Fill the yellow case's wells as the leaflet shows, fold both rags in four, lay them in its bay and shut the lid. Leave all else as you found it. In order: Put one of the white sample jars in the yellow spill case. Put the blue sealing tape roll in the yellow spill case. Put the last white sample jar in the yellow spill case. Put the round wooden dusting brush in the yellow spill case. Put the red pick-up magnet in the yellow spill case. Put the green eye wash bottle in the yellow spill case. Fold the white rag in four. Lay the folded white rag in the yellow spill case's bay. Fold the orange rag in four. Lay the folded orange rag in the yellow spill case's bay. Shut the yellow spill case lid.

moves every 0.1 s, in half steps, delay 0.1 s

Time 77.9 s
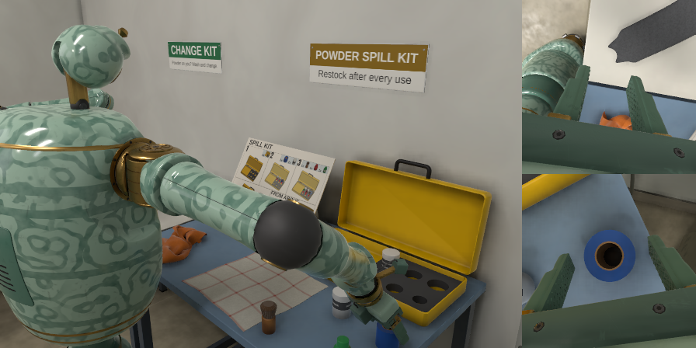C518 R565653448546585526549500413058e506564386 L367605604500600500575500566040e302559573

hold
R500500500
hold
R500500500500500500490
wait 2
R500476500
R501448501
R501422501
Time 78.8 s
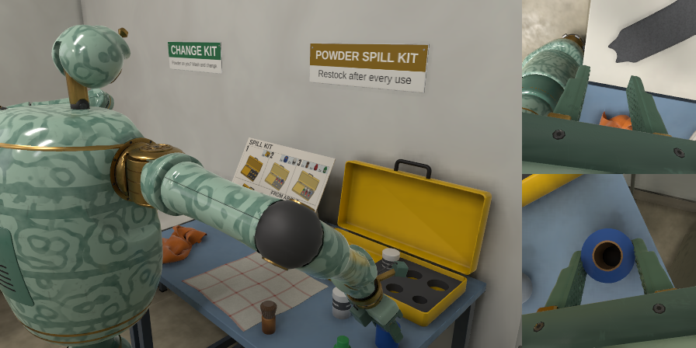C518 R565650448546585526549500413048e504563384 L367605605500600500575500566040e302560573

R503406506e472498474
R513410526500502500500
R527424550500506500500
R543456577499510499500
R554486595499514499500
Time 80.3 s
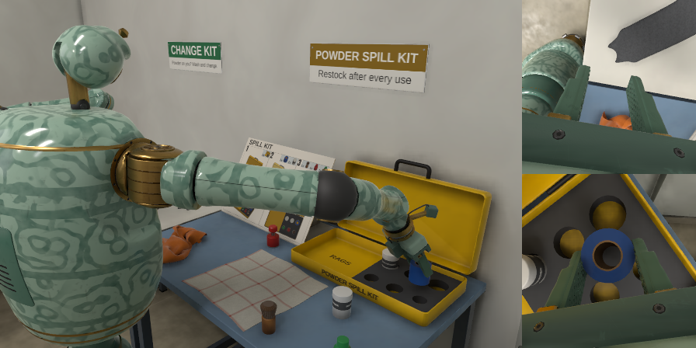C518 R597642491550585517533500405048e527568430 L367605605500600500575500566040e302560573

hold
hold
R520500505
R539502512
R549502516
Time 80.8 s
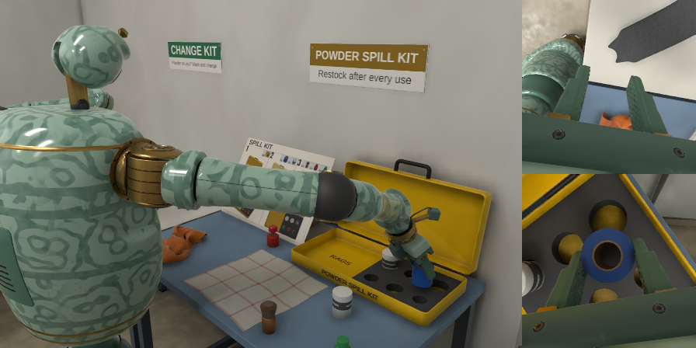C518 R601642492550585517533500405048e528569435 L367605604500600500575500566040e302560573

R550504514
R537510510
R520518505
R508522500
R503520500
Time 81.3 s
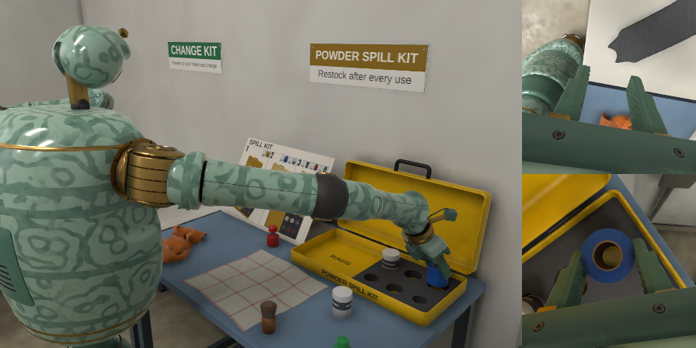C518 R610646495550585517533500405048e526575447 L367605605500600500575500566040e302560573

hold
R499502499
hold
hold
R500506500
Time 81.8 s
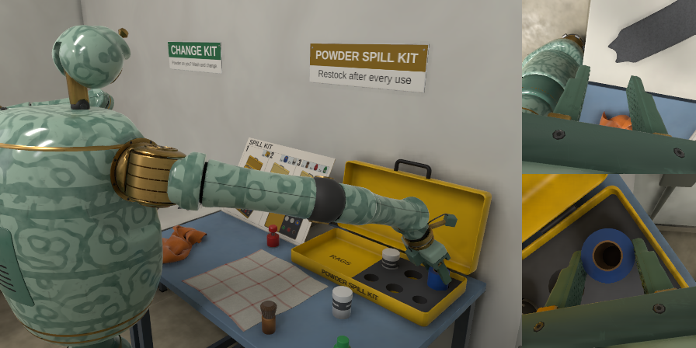C518 R610648495550585517533500405048e526576448 L367605604500600500575500566040e302560573

R501516501500500500510
R501518501
R500516500
R499508499
hold
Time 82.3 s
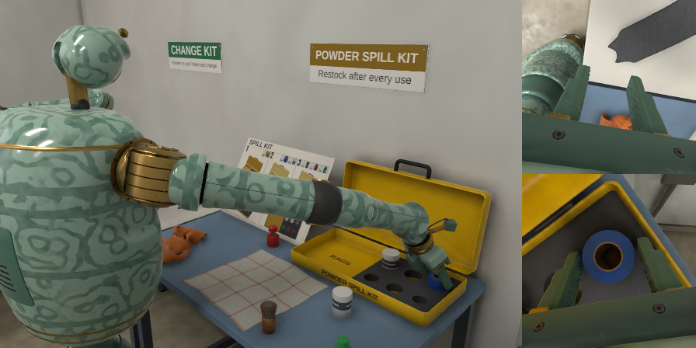C518 R611652495550585517533500405058e525580451 L367605605500600500575500566040e302560573

hold
R500496500
R500474500
R499448499
R491422497
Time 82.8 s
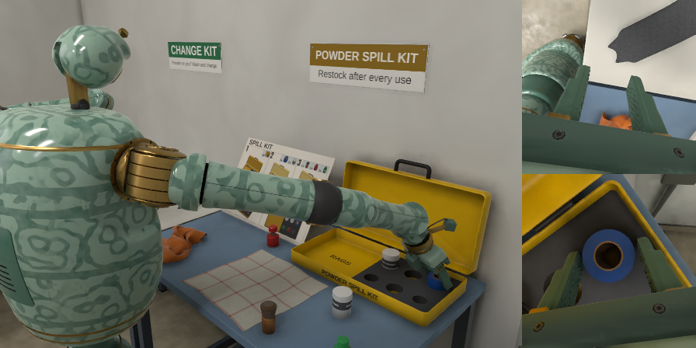C518 R611648495550585517533500405058e526575447 L367605605500600500575500566040e302560573

R479410494499498501517
R447428483497488503500
R416456473497478506500
R393478465497474506500
R383492464496474507500
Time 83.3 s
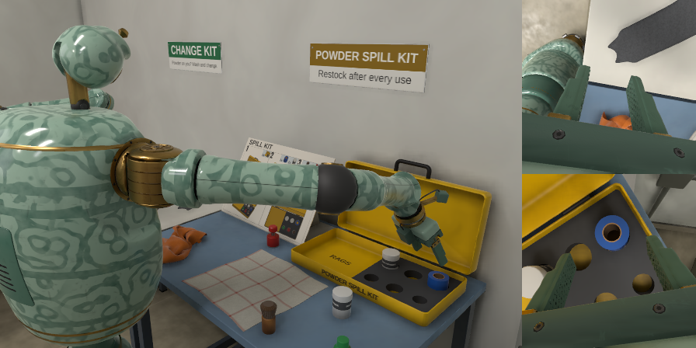C518 R596631491547586521543499410075e526563422 L367605605500600500575500566040e302560573

R381498462497474509500
R381498462497472509500
R386498464496468510500
R390500465496466510500
R396508468497478506500
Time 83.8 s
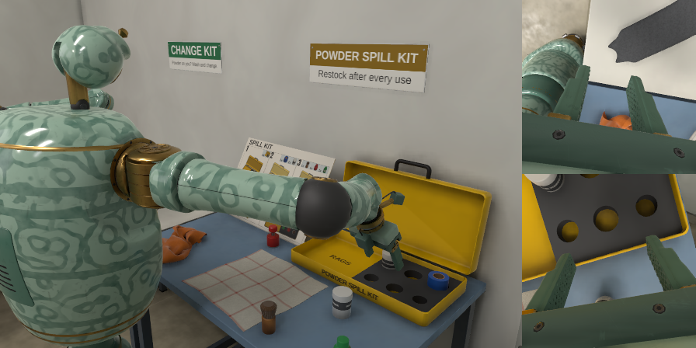C518 R564629481535589529566499425075e516562399 L367605604500600500575500566040e302560573

R403516469499492504500
R423520474
R444522480
R471514489
R491504497
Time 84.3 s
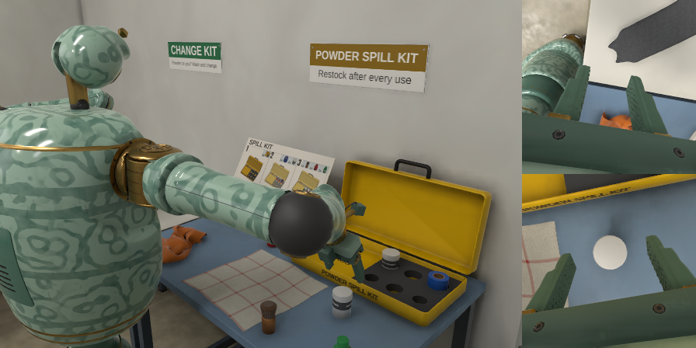C518 R544634474531590531571500429075e510562390 L367605604500600500575500566040e302560573

hold
hold
R503522503500498500500
R507544507
R506552508
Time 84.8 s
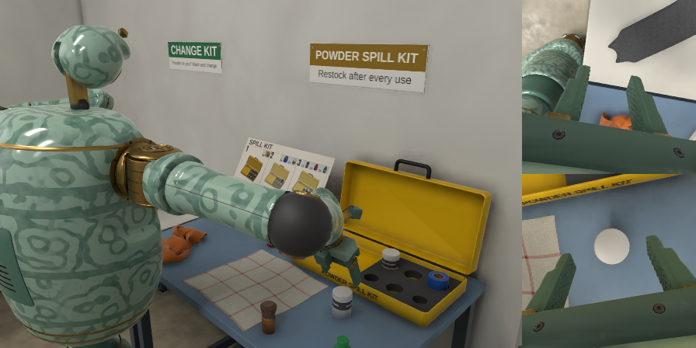C518 R544638475531590531571500430075e512563392 L367605604500600500575500566040e302560573

R503550506
R501544501
R500536500500500500463
R500522500
R501508499
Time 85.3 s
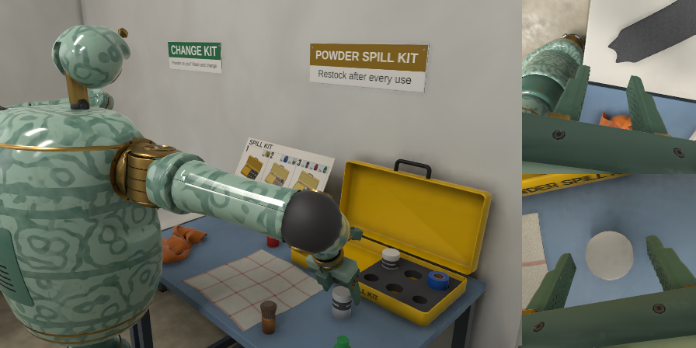C518 R545650476530590531571500430049e515565397 L367605604500600500575500566040e302560573

hold
hold
hold
R499502499500500500490
hold
hold
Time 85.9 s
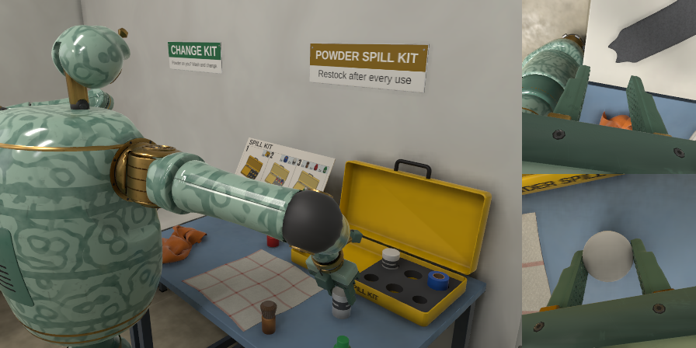C518 R545650476531590531571500430045e515565397 L367605604500600500575500566040e302560573

R500478500
R500450500
R500424500
R503408503
R520410514500502500500
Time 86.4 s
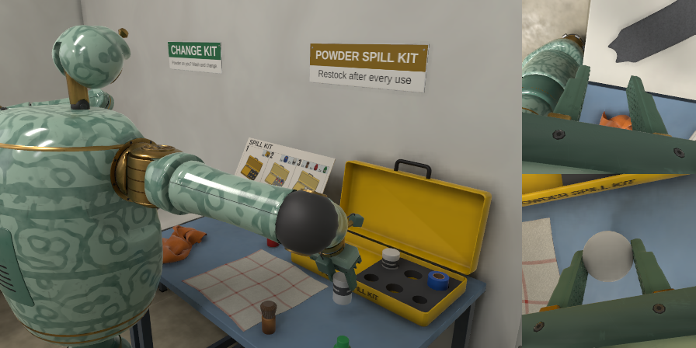C518 R545635476531590531571500430045e512562392 L367605604500600500575500566040e302560573

R539424529500508500500
R566454546500520500500
R587482560499530499500e553490583
R594498564499534499500e552486599
R595504562500534497500
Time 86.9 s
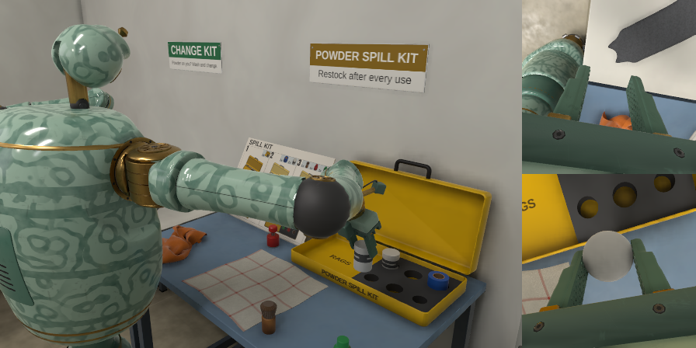C518 R564624489536590524556500417045e522560408 L367605605500600500575500566040e302559573

R585516556500528497500
R575526549500520497500
R566540538500512497500
R559550531501504499500
R547550523
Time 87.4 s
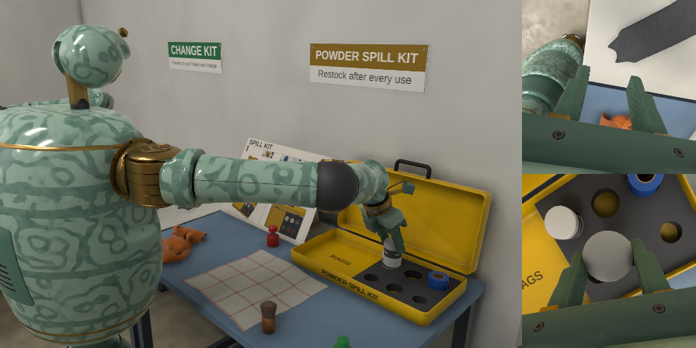C518 R584633502539590518542500409045e528564432 L367605605500600500575500566040e302559573

R532542513
R517522505
hold
hold
R499500499
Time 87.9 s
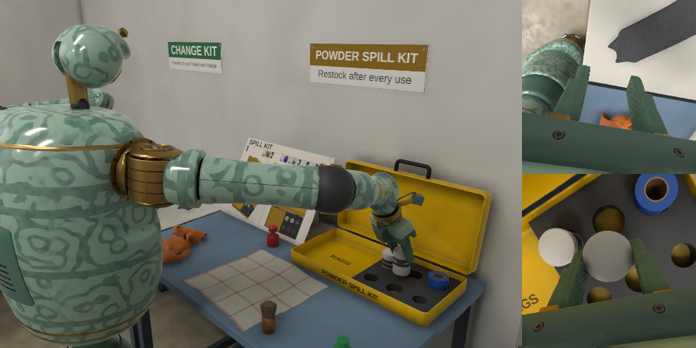C518 R589638504540590518542500409045e528567437 L367605604500600500575500566040e302559573

R503502500
R521502509
R542504520
R544512520
R536518515
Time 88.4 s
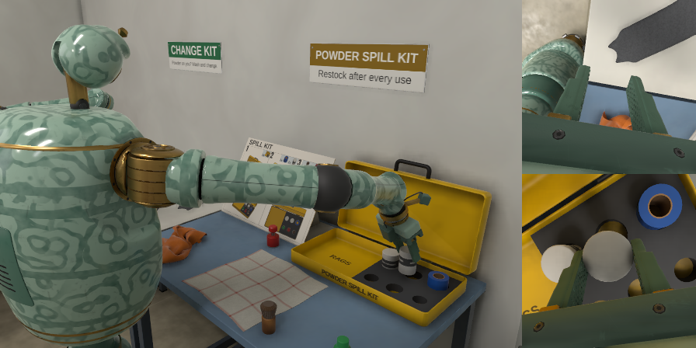C518 R596640507539590518542500409045e527570446 L367605605500600500575500566040e302559573

R519522507
R506522500
R501514499
hold
R499500499
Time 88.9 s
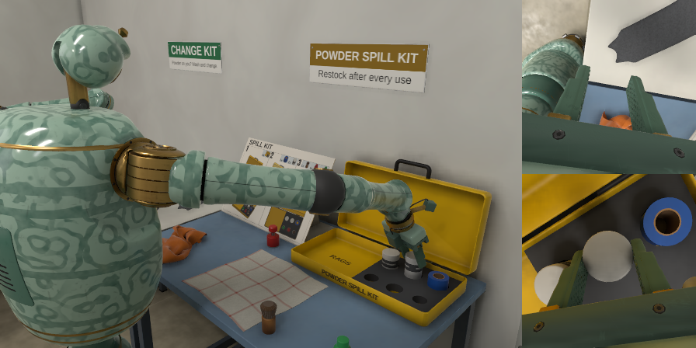C518 R599645508540590518542500409045e526573451 L367605605500600500575500566040e302559573

hold
hold
R500506500
R500514500500500500510
R500518500
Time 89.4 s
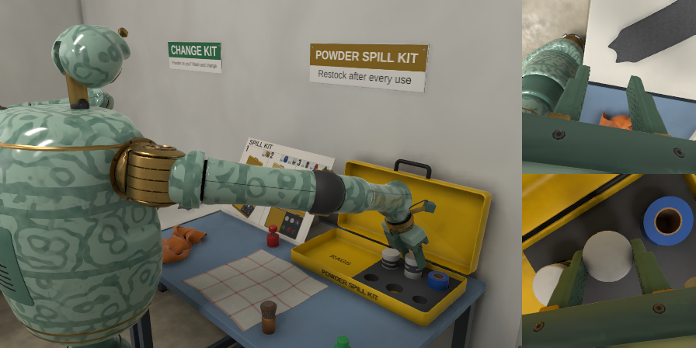C518 R599646508540590518542500409050e526574451 L367605605500600500575500566040e302559573

R499516499
R500508497
hold
R500500500
R500496500
R500474500
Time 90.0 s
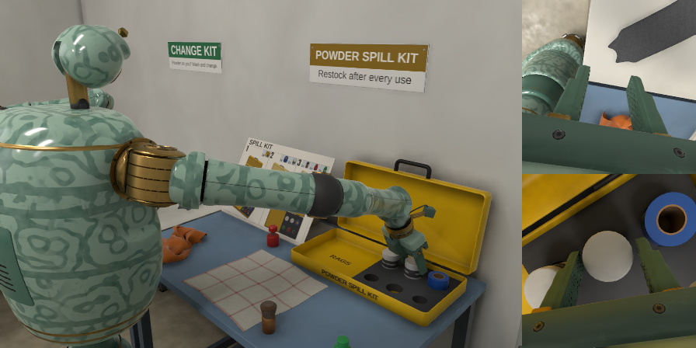C518 R599649508540590518542500409055e526575452 L367605605500600500575500566040e302559573

R499446499
R490422496
R480412492500502500509
R464430483499514499500
R450458475499526499500
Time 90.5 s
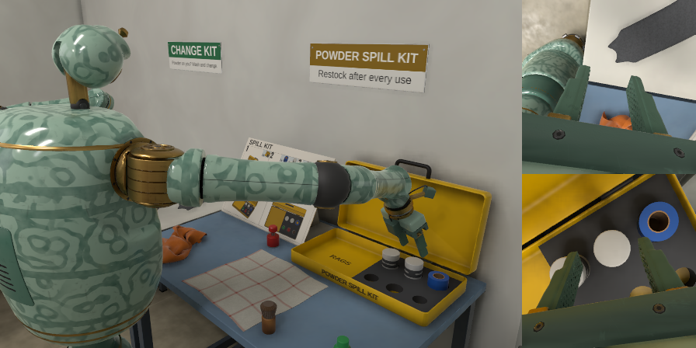C518 R595631507541590517540500408064e528564441 L367605605500600500575500566040e302559573

R437482468499542499500e499468458
R427494461499558499500
R414498454497564497500
R401500450497564497500
R394500446498564496500
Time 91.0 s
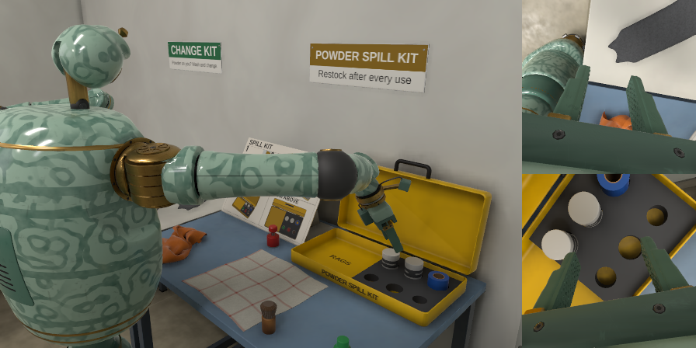C518 R575627496546589495494498400064e528558432 L367605605500600500575500566040e302559573

R392502445497564497500
R394502446497564497500
R392500448496566496500
R390500448496566499500
R388500449496564499500
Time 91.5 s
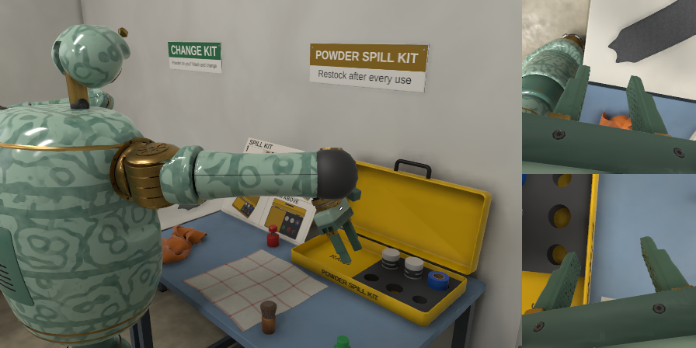C518 R546627482539587468438499422064e528558431 L367605605500600500575500566040e302559573

R390500448497564497500
R392500451497564497500e500506503
R415502461496562499500e500512503
R437502474496556499500e500518500
R431510471497536500500
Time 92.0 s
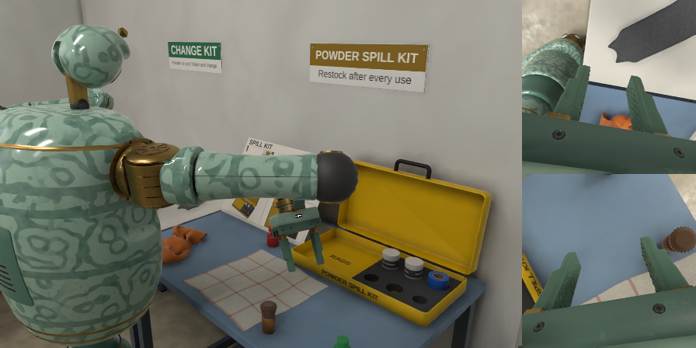C518 R519627470517585450405501470064e528561430 L367605605500600500575500566040e302559573

R418518464
R426520468
R446520476
R471514490
R491504497
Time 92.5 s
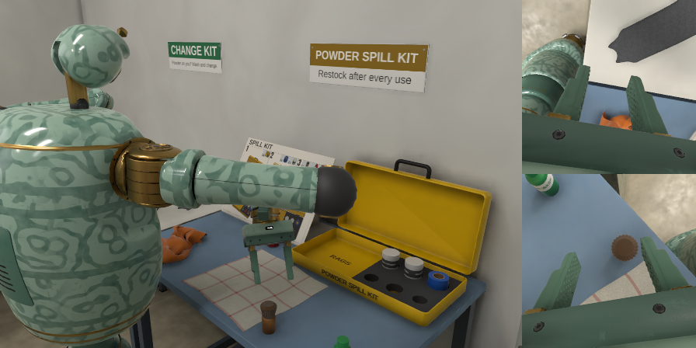C518 R502632463512584448402501479064e527566430 L367605604500600500575500566040e302559573

hold
hold
R497524494501502501500
R494548489
R495554487
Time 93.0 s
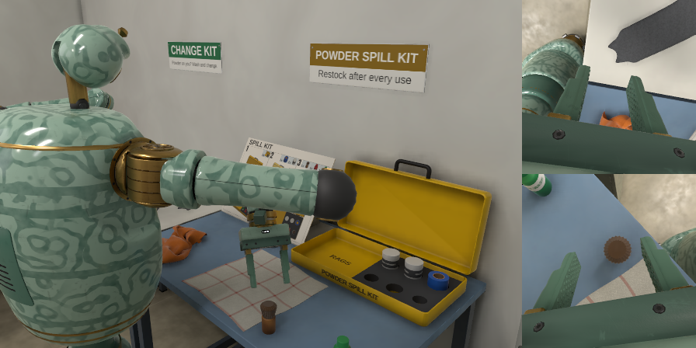C518 R501636462510585448402500480064e527569429 L367605605500600500575500566040e302559573

R495552490
R496548496
R499540499503500500463
R500524500
R500508500
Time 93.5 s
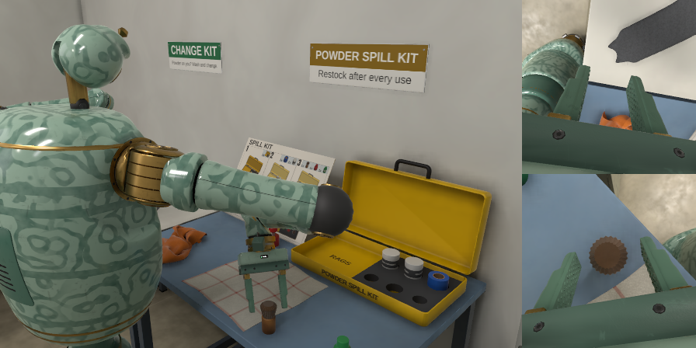C518 R500649460510585448402500481037e526575429 L367605605500600500575500566040e302559573

R500504500
hold
hold
R500474500
R500440500500498500500
R503410500
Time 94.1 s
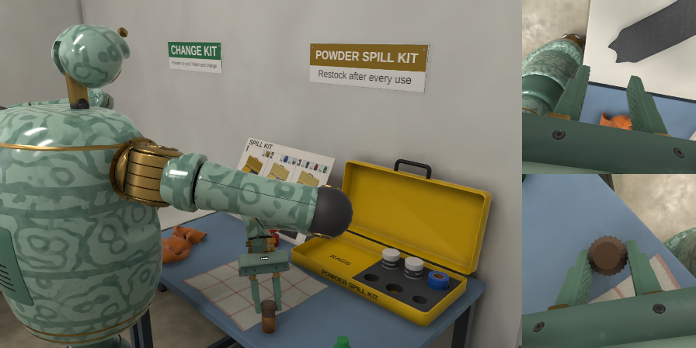C518 R500645460510585449402500480035e526572428 L367605605500600500575500566040e302559573

R509400503
R534410513497496500500
R564430525497488500500e503442503
R592460537497474500500e503442514
R612484545499460499500e502456518
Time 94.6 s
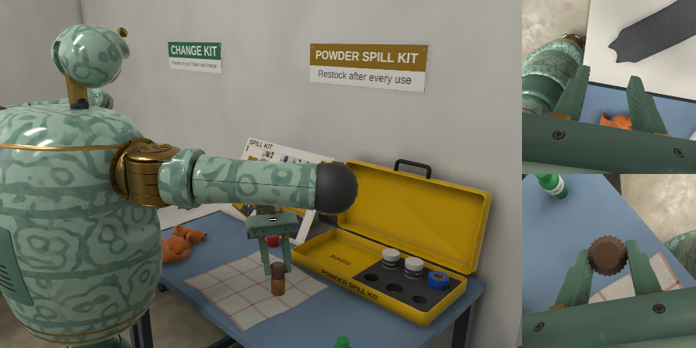C518 R511623465514585449404500473035e527557427 L367605604500600500575500566040e302560573

R620496550499458499500
R623498553501460499500
R626498553501462499500
R625498552500462497500
R623500553500462497500
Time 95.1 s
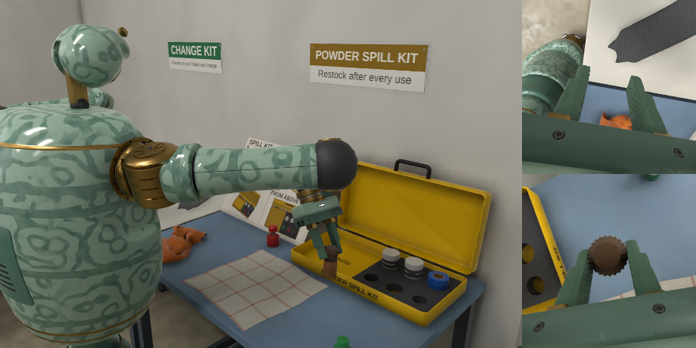C518 R544622478531585457420499440035e528553434 L367605605500600500575500566040e302559573

R620500553501462499500
R609504542501462499500
R593514527501466499500
R579534509501480499500
R572550494
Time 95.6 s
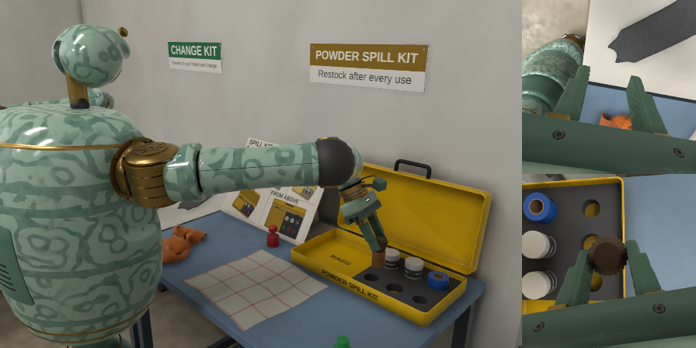C518 R573625489542585469443498418035e528558441 L367605605500600500575500566040e302559573

R556552484
R538544481
R519524485
hold
R499500499
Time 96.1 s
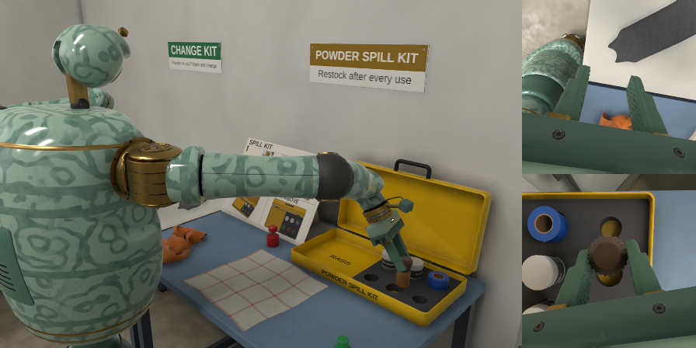C518 R585636485543585470444499417035e528563443 L367605604500600500575500566040e302559573

hold
hold
hold
R514502488
R530506476
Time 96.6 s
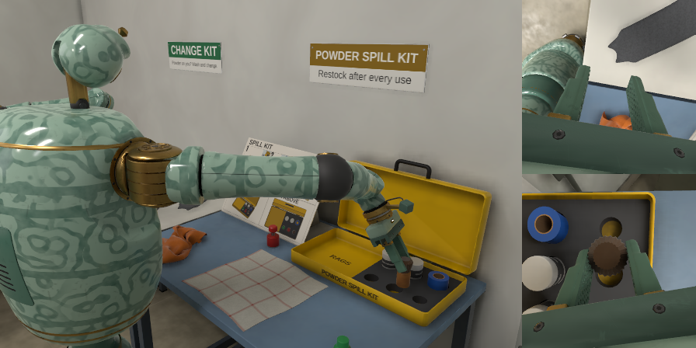C518 R586636485543585469444499417035e528564443 L367605605500600500575500566040e302559573

R537508472
R537510472
R524518481
R510526493
R501524499
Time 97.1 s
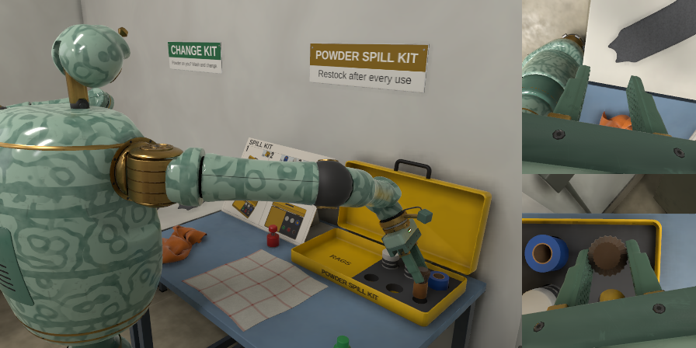C518 R593641479543585470443499417035e528567443 L367605604500600500575500566040e302559573

R499520499
R500510500
hold
hold
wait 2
R499508499
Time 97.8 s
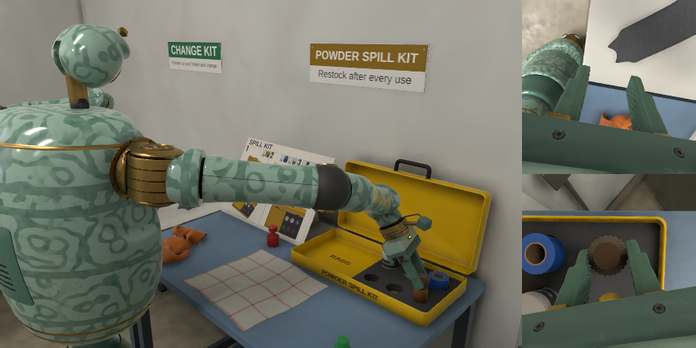C518 R593644479543585470444499417035e528569444 L367605605500600500575500566040e302559573

R499516499500500500510
R500518500501500499509
R500516500
R499510499
hold
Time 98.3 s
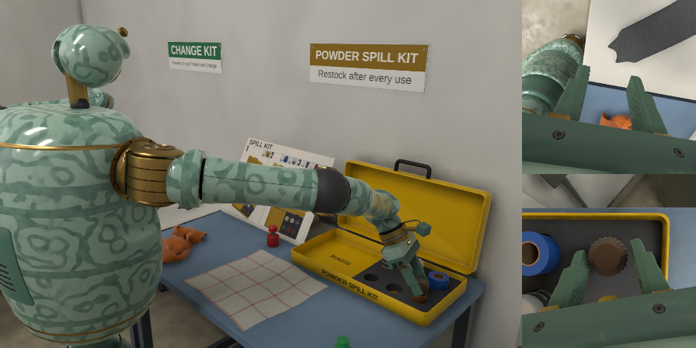C518 R593648479544585470443500418044e527571445 L367605605500600500575500566040e302559573

hold
R499494499
R500474500
R500448500
R493422504e507452484
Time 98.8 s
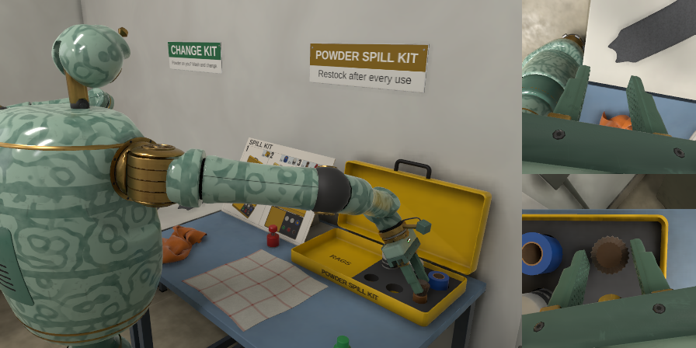C518 R593642479544585470444500417044e528568443 L367605605500600500575500566040e302559573

R482412513499498501512
R463430534499490504500
R442460553500480506500
R426484570502476507500
R416496580502474507500
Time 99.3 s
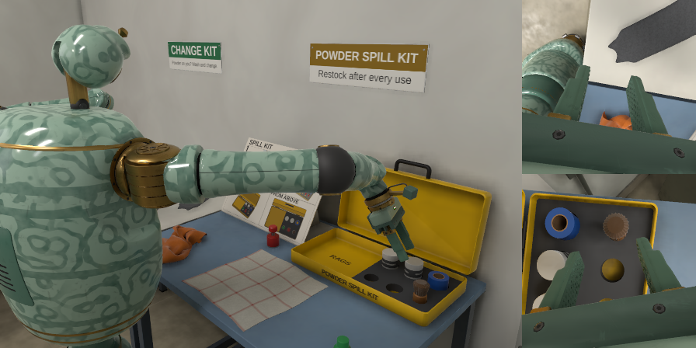C518 R581627490545586476455499411056e528558440 L367605604500600500575500566040e302559573

R408502586502472507500
R406504585500472508500
R408504583500472508500
R406502585502472507500
R408502586502472507500e492496555
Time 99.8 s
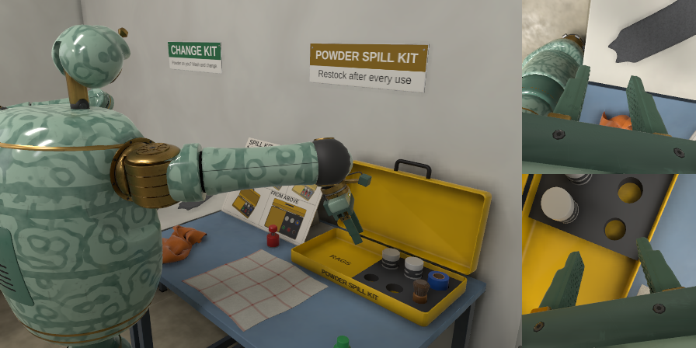C518 R556627514544589489480498402056e527557451 L367605605500600500575500566040e302559573

R408502586500472508500e488494563
R406502585500472508500e484498567
R408502583503474508500
R409502582503474508500
R409502582502472507500
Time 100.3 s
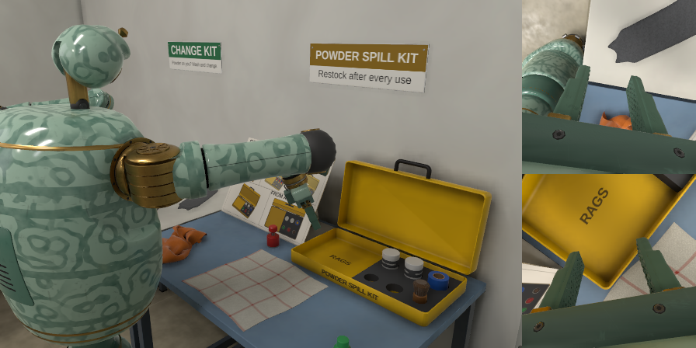C518 R531628537539592501506498400056e523557469 L367605605500600500575500566040e302559573

R414502576502468507500
R424502569503468508500
R427510566503480506500
R428518564
R439522553
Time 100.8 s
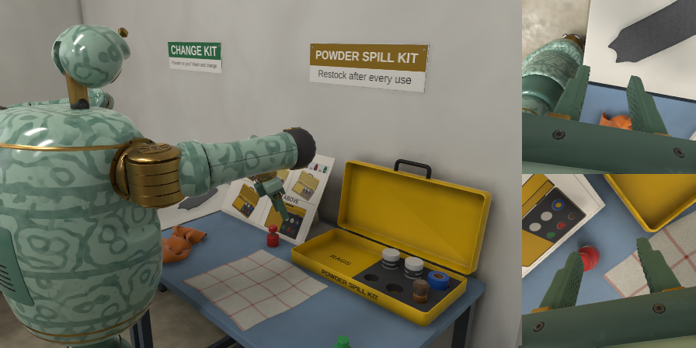C518 R509631557534594509527500404056e513561486 L367605604500600500575500566040e302559573

R457518537
R478510518
hold
hold
hold
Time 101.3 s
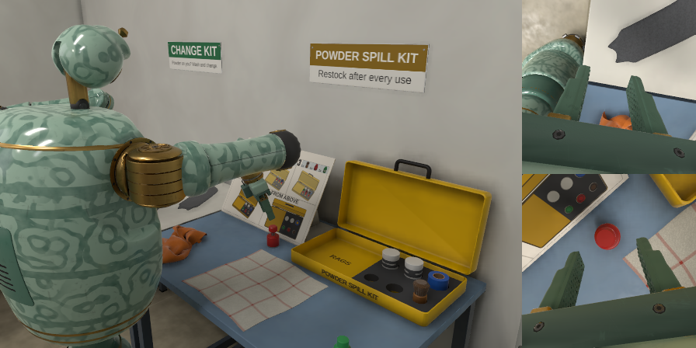C518 R503633562534594509527500404056e509563492 L367605604500600500575500566040e302559573

R509520505
R514540511499498501500
R514548511
R512546508
R504544504
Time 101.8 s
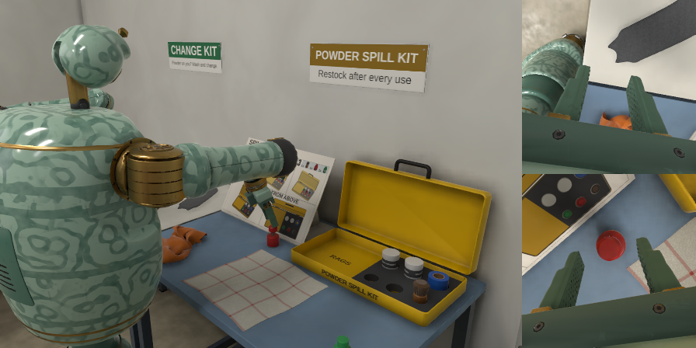C518 R506643565533594509528499404056e506570494 L367605605500600500575500566040e302559573

R500538500501500501463
R501522499
R501508499
hold
hold
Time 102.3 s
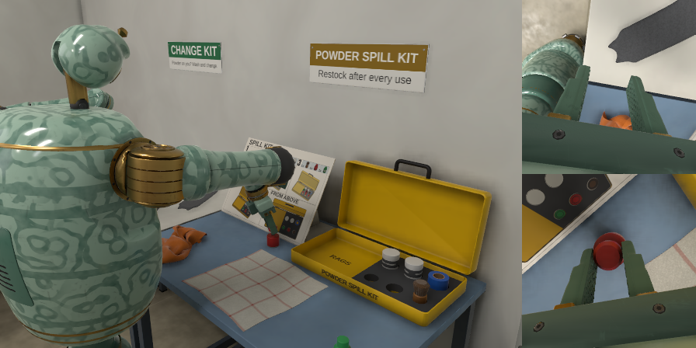C518 R506648565532594510528500404027e506573494 L367605604500600500575500566040e302559573

R500472500
R500438500500500500490
R503406497
R504394490
R523404467
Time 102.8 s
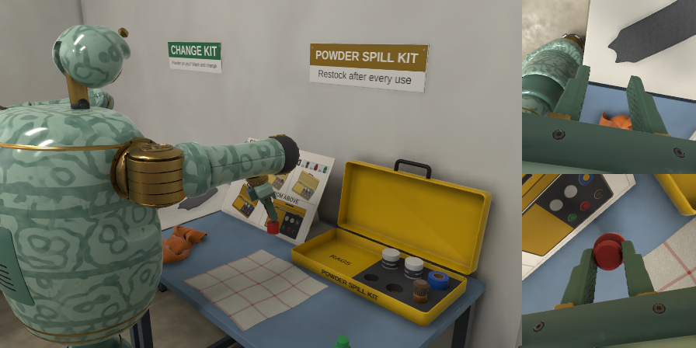C518 R506631564532594510528501404027e509562491 L367605605500600500575500566040e302559573

R544428439499498499500
R563460416
R574484399500496500500
R578494392500496500500
R576496393499496499500
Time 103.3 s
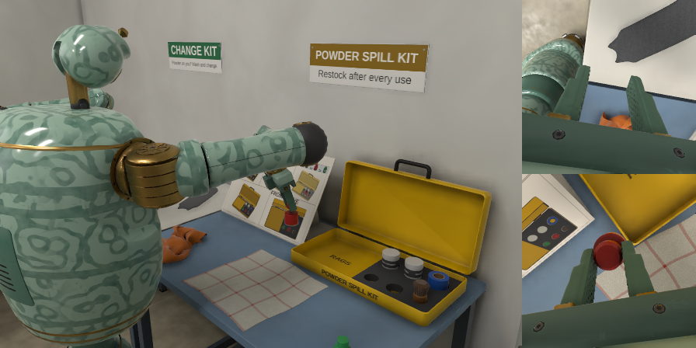C518 R523621541532594511531501405027e523554467 L367605605500600500575500566040e302559573

R578496394
R578498392499498499500
R578498392500496500500
R576496393499496501500e501500388
R578496395e493500397
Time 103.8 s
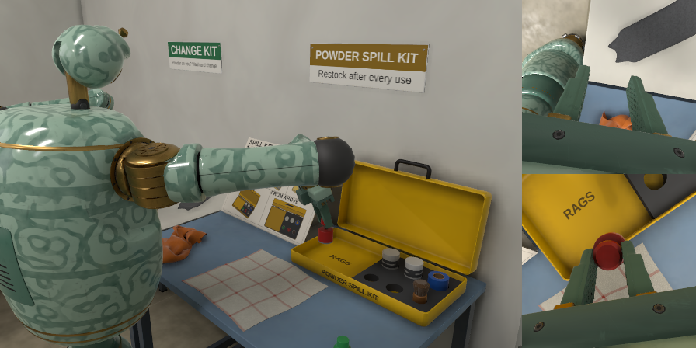C518 R545621512532594512534500406027e528555434 L367605604500600500575500566040e302560573

R575498397499496499500e486506404
R574504405
R573512417499496499500
R571532448
R567550478
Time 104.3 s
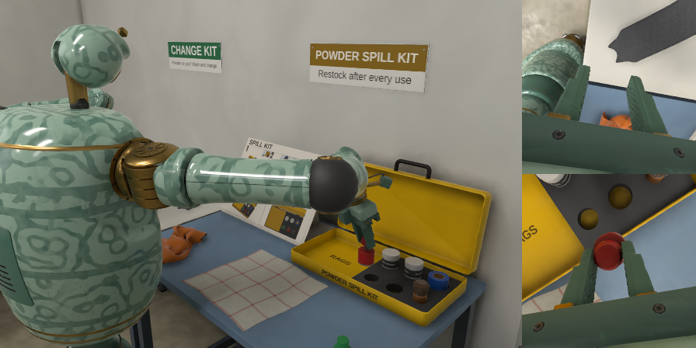C518 R565625489532594512537500407027e524558416 L367605604500600500575500566040e302559573

R555552500501500499500
R538542509
R520524508
hold
hold
